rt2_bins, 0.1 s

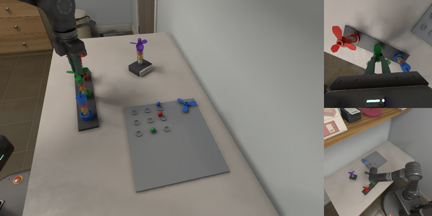R 365 336 137, -1 0 -100, 78 -63 0, 17. Base. Camera 670 -244 573, 1 69 -72, 100 4 5

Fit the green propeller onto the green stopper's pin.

0 128 128 127 128 128 128 227 128 128 128
